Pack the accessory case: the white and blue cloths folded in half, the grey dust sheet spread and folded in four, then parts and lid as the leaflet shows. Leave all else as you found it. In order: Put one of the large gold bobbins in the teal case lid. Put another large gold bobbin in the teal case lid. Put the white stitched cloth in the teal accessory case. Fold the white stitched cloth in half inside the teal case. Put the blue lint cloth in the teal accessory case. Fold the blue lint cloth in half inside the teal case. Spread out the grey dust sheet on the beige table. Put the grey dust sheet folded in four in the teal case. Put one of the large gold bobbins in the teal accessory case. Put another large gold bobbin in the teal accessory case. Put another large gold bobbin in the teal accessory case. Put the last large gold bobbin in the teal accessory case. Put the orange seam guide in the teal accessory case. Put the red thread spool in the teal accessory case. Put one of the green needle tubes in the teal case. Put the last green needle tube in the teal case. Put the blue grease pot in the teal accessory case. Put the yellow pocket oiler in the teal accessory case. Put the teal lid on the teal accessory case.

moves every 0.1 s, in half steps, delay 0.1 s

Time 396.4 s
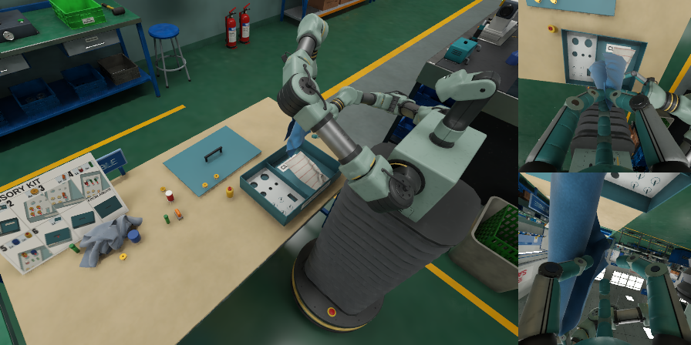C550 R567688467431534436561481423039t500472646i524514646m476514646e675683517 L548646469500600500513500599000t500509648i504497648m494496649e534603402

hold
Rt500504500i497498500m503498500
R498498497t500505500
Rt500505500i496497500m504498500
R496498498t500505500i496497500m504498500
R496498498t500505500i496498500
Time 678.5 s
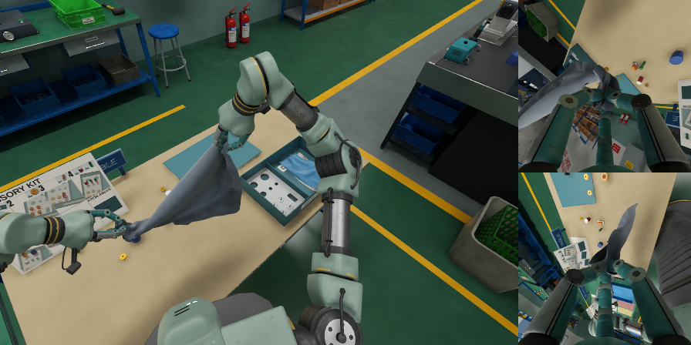C550 R484625377464592512513518403000t500495648i509504649m495504649e557617357 L414673337553572545435569467001t500508646i508494646m493496646e354660254

R498454497491526494500e478438476 L530542517513518494500
R498454497491528494500 L530542517513518494500
R496456498492528495500 L530540517513518494500
R498458497492528495500e474446474 L530540517513518494500
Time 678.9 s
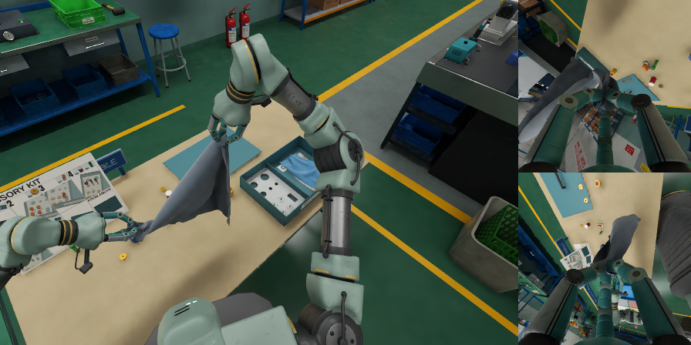C550 R483618377469594513499513401000t500495648i509504649m495504649e553607353 L419680340560567544435573478001t500508646i508494646m493496646e355666255

R498462497492526495500 L531538518513518494500
R498464497492526495500 L531538518513516494500
R500470496493526497500 L532534517513514494500
R500476496494526499500 L532532517514512496500
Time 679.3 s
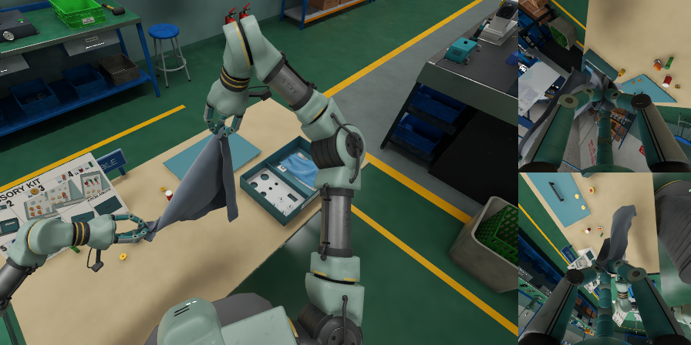C550 R482611377474596513484509402000t500495648i509504649m495504649e549598349 L424687344567561542436576491001t500508646i508494646m493496646e358673257

R502480496494526499500e483476485 L531530518514512496500
R501482497494526499500e483478485 L532528520514512496500
R502484496494526499500e484480486 L532528520514510496500
R501484494496526500500 L533528519516510495500
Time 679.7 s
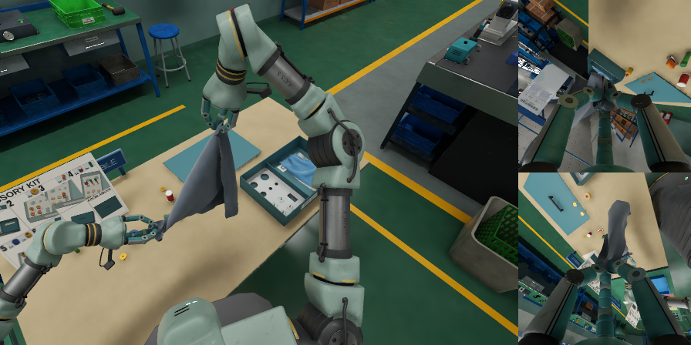C550 R482608377477596513469505405000t500495648i508504649m495504649e547594346 L429693347572556542438579501001t500508646i508494646m493496646e361679260

R501484494496526500500 L533528519516510495500
R500484496496526500500 L533528519515510493500
R501484494496526500500e483482485 L532526520513510494500
R502484496496526500500e486482485 L532526520514510496500
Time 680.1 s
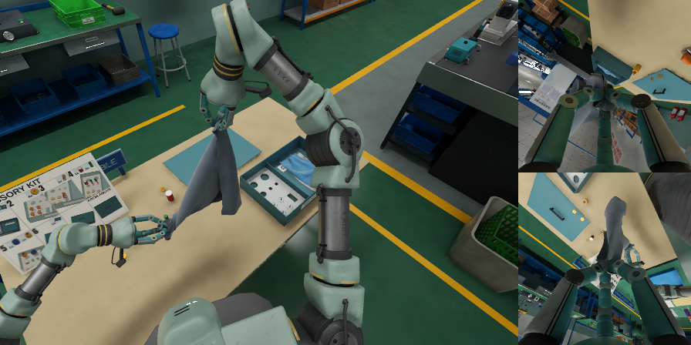C550 R482606376479597513455502411000t500495648i508505649m495504649e545591344 L435698350576550542441580512001t500508646i508494646m493496646e364685262

R502486496496526500500 L532528520514510496500
R502484496496526500500 L533528519516510495500
R501486494496524500500 L533528519514510496500
R501486494494524499500 L531526518514510496500
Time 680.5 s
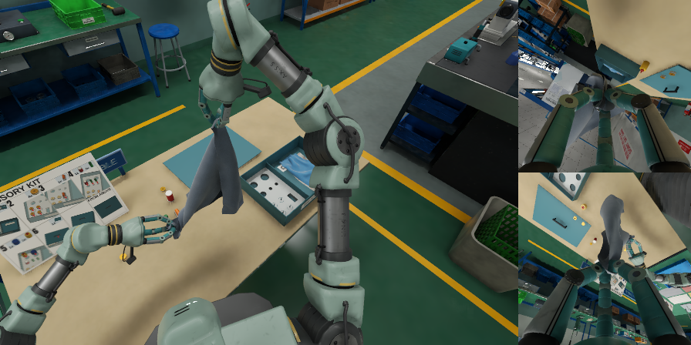C550 R481603376481597514442500419000t500495648i509505649m494504649e543588342 L440702354580544541445581521001t500509646i508494646m493496646e368690265

R501488494496520500500 L527520516511508495500
R502488496496518500500 L522518512510508496500
R501492497497514499500 L517512508508506497500
R502492496e486490490 L513508506
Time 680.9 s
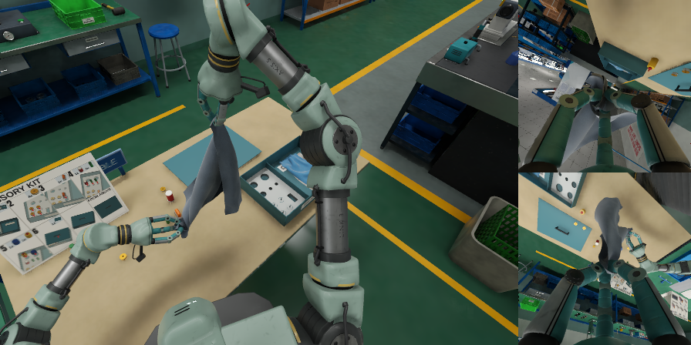C550 R481602376482598513432497427000t500495648i509505649m494504649e541587340 L445707357584538539449581530001t500509646i508494646m493496646e373695268

R502496496e490492492
R502496496500502500500e494496494
hold
hold
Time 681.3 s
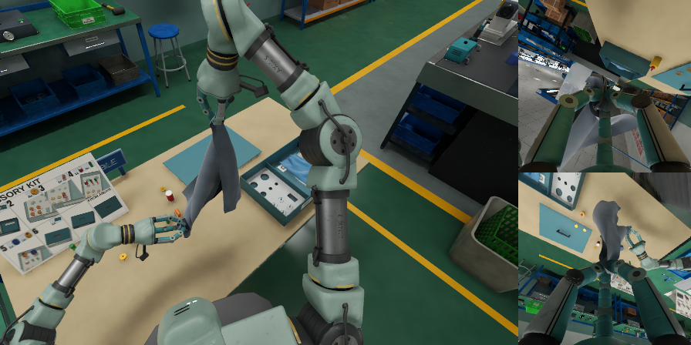C550 R481601376483598513429497429000t500495648i509505649m494504649e540585339 L446708358585537538450580532001t500509646i508494646m493496646e374696269

hold
R503498498
hold
hold
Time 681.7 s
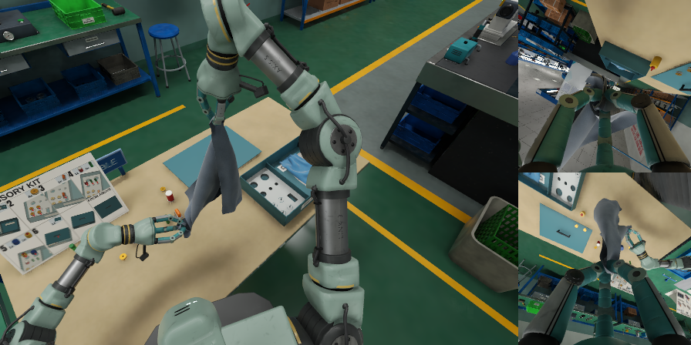C550 R481601376483598513429497430000t500495648i509505649m494504649e540585339 L446708358584537538450580532001t500509646i508494646m493496646e374696269

hold
hold
hold
hold
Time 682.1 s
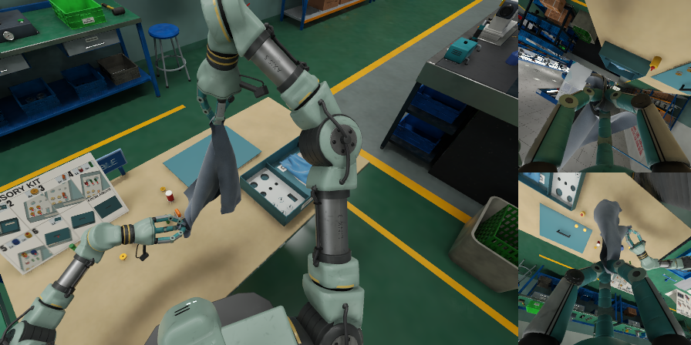C550 R481601376483598513429497430000t500495648i509505649m494504649e540585339 L446708358584537538450580532001t500509646i508494646m493496646e374696269

hold
hold
hold
hold
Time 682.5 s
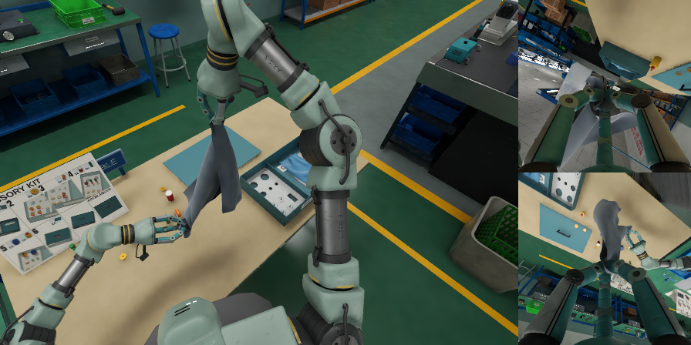C550 R481601376483598513429497430000t500495648i509505649m494504649e540585339 L446708358584537538450580532001t500509646i508494646m493496646e374696269

hold
hold
hold
hold
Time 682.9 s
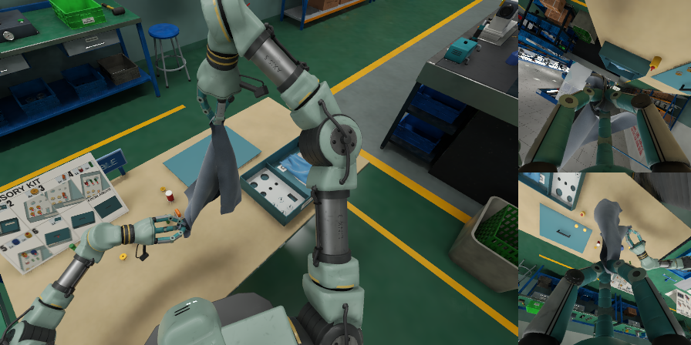C550 R481601376483598513429497430000t500495648i509505649m494504649e540585339 L446708358584537538450580532001t500509646i508494646m493496646e374696269

hold
hold
hold
hold
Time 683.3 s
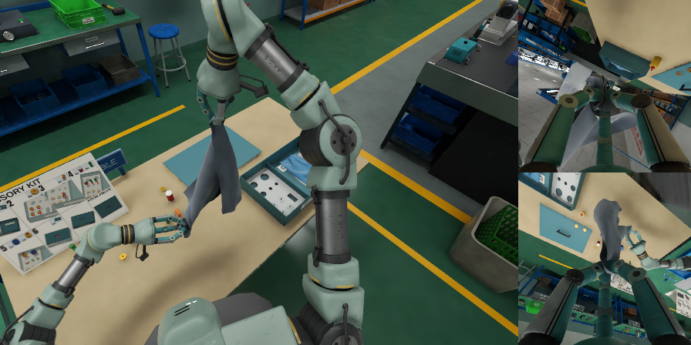C550 R481601376483598513429497430000t500495648i509505649m494504649e540585339 L446708358584537538450580532001t500509646i508494646m493496646e374696269

hold
hold
Lt500478485i474516477m527515476
Lt500497495i492506492m508504492
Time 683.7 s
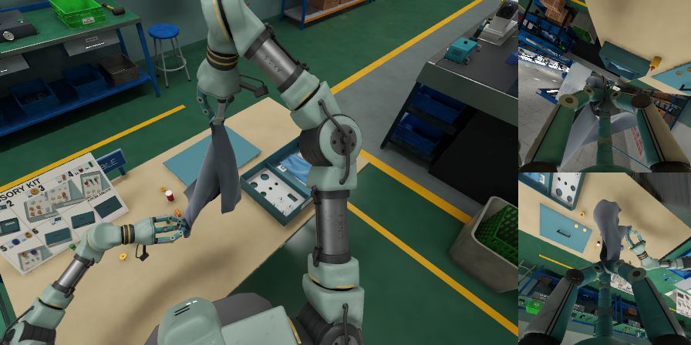C550 R481601376483598513429497430000t500495648i509505649m494504649e540585339 L446708358584537538450580532001t500509646i508494646m493496646e374696269

Lt500515500i511495500m488493500
Lt500519501i516491501m483489501
Lt500519502i518490503m481488503
Lt500508501i510494502m490494502
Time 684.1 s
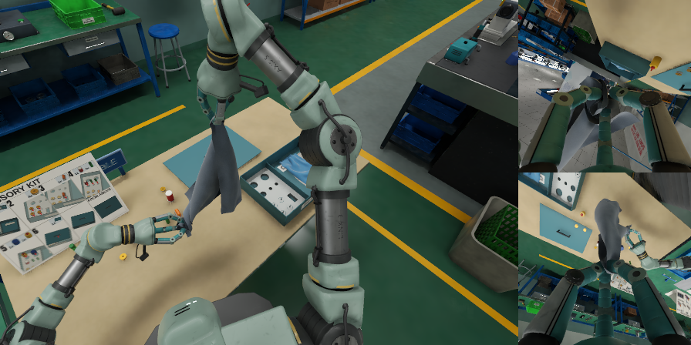C550 R481601376483598513429497430000t500495648i509505649m494504649e540585339 L446708358584537538450580532021t500521646i515491645m485492645e374696269

Lt500501500i503498500m497498500
hold
hold
hold
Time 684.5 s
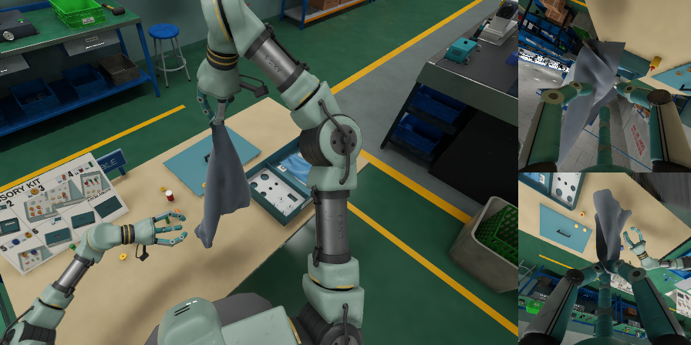C550 R481601376483598513429497430000t500495648i509505649m494504649e540585339 L446708358584537538450580532041t500529647i525486646m475486647e374696269

hold
hold
hold
hold
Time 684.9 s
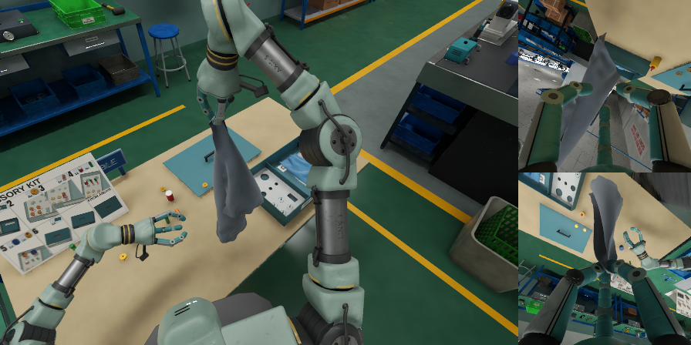C550 R481601376483598513429497430000t500495648i509505649m494504649e540585339 L446708358584537538450580532041t500528647i524486646m475486646e374696269

hold
hold
hold
L501498497502500499500
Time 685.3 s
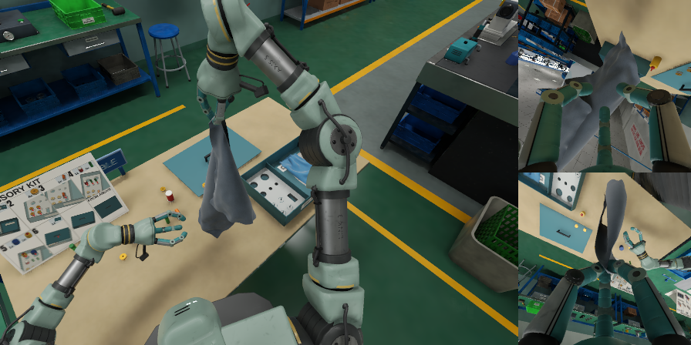C550 R481601376483598513429497430000t500495648i509505649m494504649e540585339 L446708358584537538450580532041t500528647i524486646m475486646e374696269

L498496497
L494496494
L489492490501500497500
L485492488502500496500
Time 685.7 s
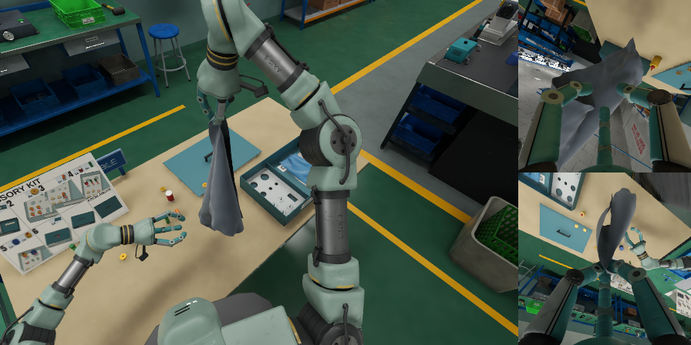C550 R481601376483598513429497430000t500495648i509505649m494504649e540585339 L445708358585537539450580533041t500528647i524486646m475486646e374697268

L481490486503500493500
L480490484
L479488485501500494500
L479488485502500496500
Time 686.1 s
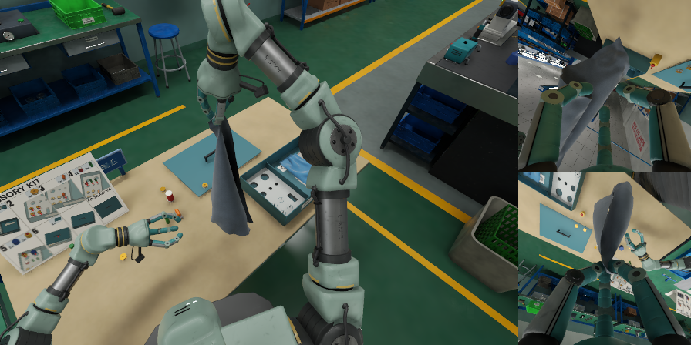C550 R481601376483598513429497430000t500495648i509505649m494504649e540585339 L442707356586534539453581534041t500528647i524486646m475486646e373697265

L478486483502500496500
L478482483502500496500
L477476482
L475472480
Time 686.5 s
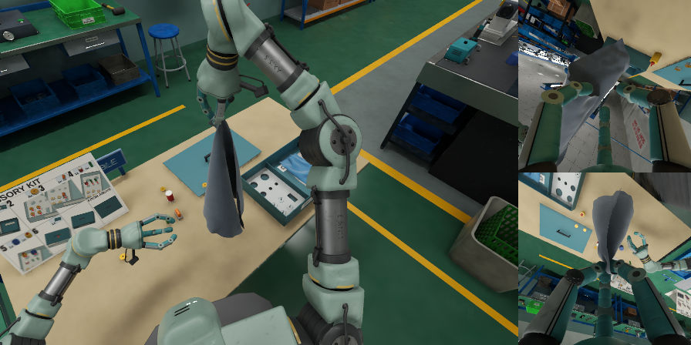C550 R481601376483598513429497430000t500495648i508505649m494503649e540585339 L438705353586531539454582535041t500528647i524486646m475486646e371696262

L475468480
L473466479
L474464481
L475466480
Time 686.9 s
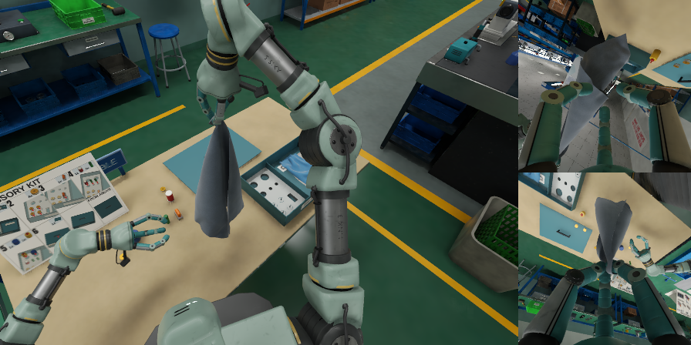C550 R481601376483598513429497430000t500495648i508505649m494504649e540585339 L433700351587531540455582535041t500528647i524486646m475486646e368693259

L479470482
L483476485
L488482489
hold
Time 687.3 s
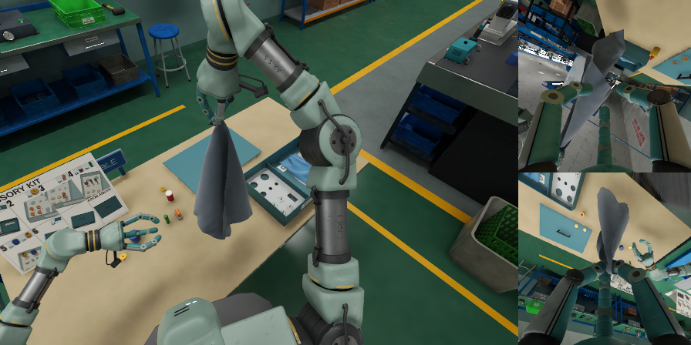C550 R481601376483598513429497430000t500495648i508505649m494504649e540585339 L429695348587531540455582535041t500528647i524486646m475486646e365690256

hold
hold
hold
hold
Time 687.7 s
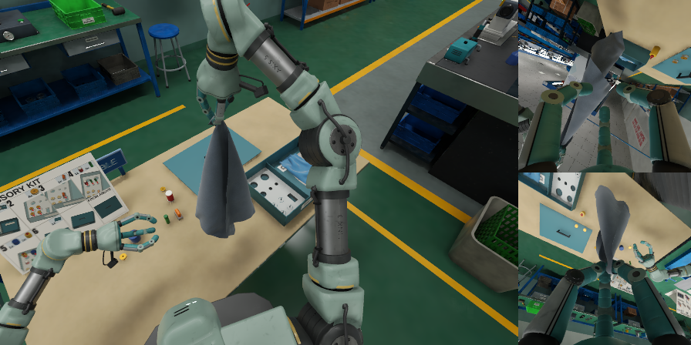C550 R481601376483598513429497430000t500495648i508505649m494504649e540585339 L428694347587531540455582535041t500528647i524486646m475486646e365690256

hold
L504496500
hold
hold
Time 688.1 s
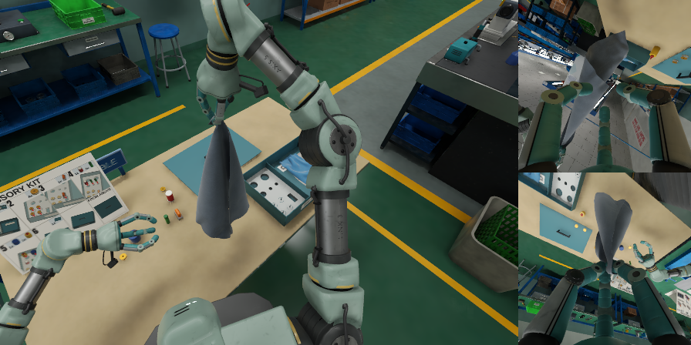C550 R481601376483598513429497430000t500495648i508505649m494504649e540585339 L428694347587531540455582535041t500528647i524486646m475486646e365690256

hold
L503498498
hold
hold
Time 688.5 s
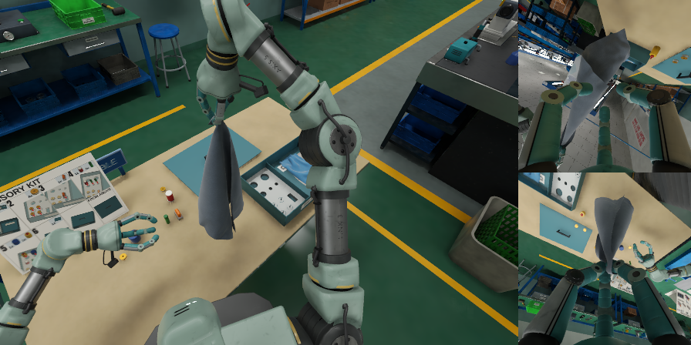C550 R481601376483598513429497430000t500495648i508505649m494504649e540585339 L428694347587531540455582535041t500528647i524486646m475486646e365690256

hold
hold
hold
hold
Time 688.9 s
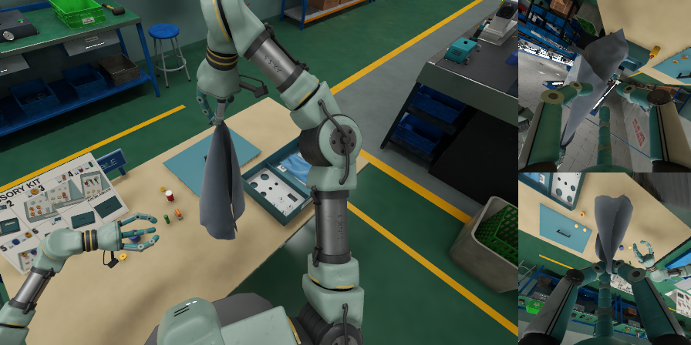C550 R481601376483598513429497430000t500495648i508505649m494504649e540585339 L428694347587531540455582535041t500528647i524486646m475486646e365690256

hold
hold
hold
hold
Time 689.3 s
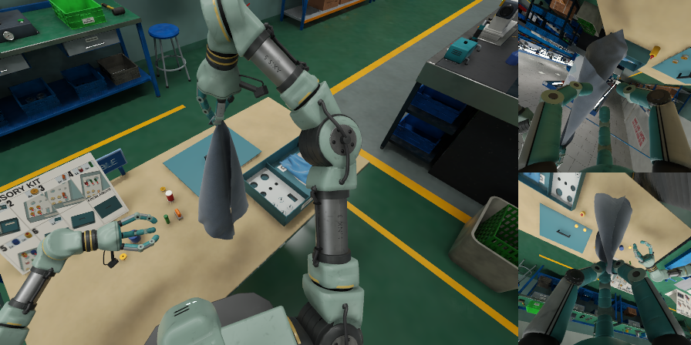C550 R481601376483598513429497430000t500495648i508505649m494504649e540585339 L428694347587531540455582535041t500528647i524486646m475486646e365690256

hold
hold
hold
hold
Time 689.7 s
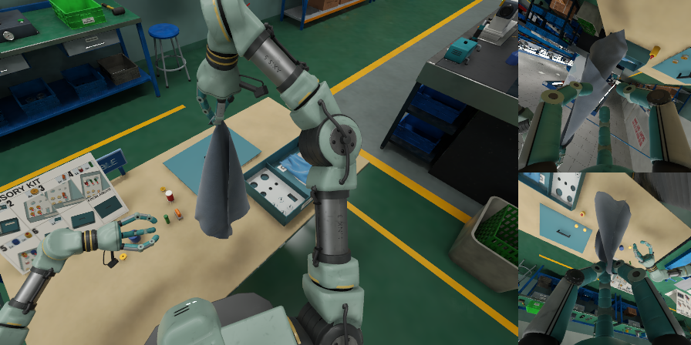C550 R481601376483598513429497430000t500495648i508505649m494504649e540585339 L428694347587531540455582535041t500528647i524486646m475486646e365690256

hold
hold
hold
hold
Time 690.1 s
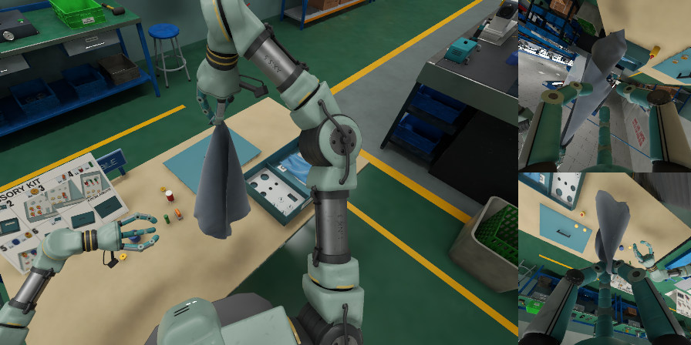C550 R481601376483598513429497430000t500495648i508505649m494504649e540585339 L428694347587531540455582535041t500528647i524486646m475486646e365690256

hold
hold
hold
hold
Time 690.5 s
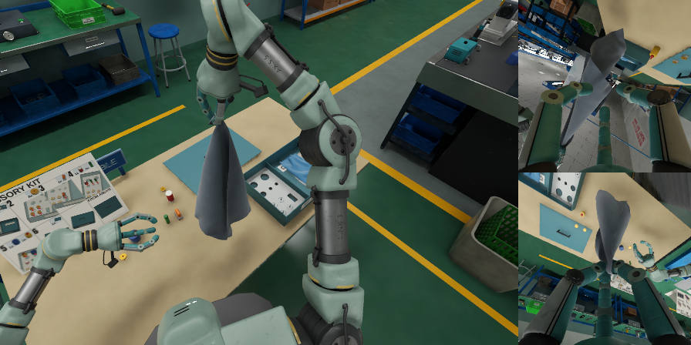C550 R481601376483598513429497430000t500495648i508505649m494504649e540585339 L428694347587531540455582535041t500528647i524486646m475486646e365690256

hold
hold
hold
hold
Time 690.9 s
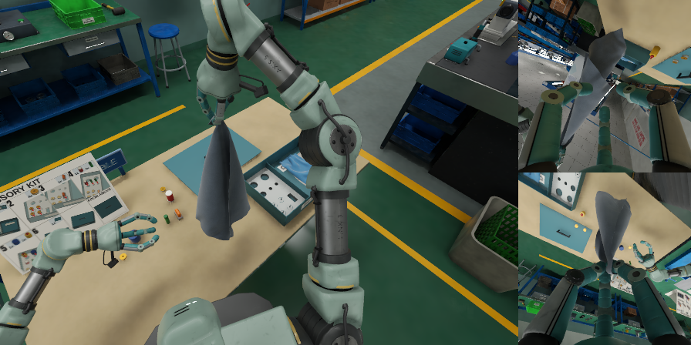C550 R481601376483598513429497430000t500495648i508505649m494504649e540585339 L428694347587531540455582535041t500528647i524486646m475486646e365690256

hold
hold
hold
hold
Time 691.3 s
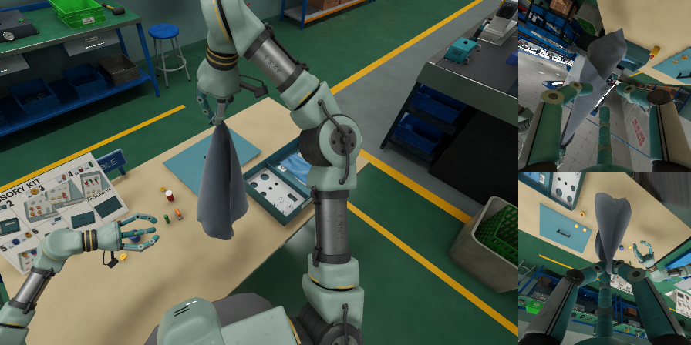C550 R481601376483598513429497430000t500495648i508505649m494504649e540585339 L428694347587531540455582535041t500528647i524486646m475486646e365690256

hold
hold
hold
hold
